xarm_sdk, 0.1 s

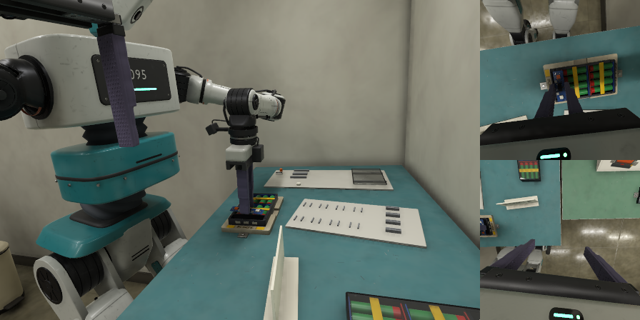R 372 -309 297, 0 0 -100, 0 -100 0, 128. L 330 109 58, -8 4 -100, -16 99 5, 24. Base. Camera 633 -452 329, -47 85 -23, 88 46 -10
right.set_servo_cartesian([371.9, -309.3, 297.1, 180.0, 0.0, 0.0])
right.set_gripper_position(850)
left.set_servo_cartesian([330.2, 108.6, 57.7, 176.9, -4.0, -170.7])
left.set_gripper_position(160)
base.move(0.0, 0.0, 0.0)

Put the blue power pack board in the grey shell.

right.set_servo_cartesian([371.7, -309.1, 297.2, 180.0, 0.0, 0.0])
left.set_servo_cartesian([329.9, 105.8, 54.7, 176.9, -4.0, -170.7])
left.set_gripper_position(133)
base.move(0.1, 0.1, 0.0)
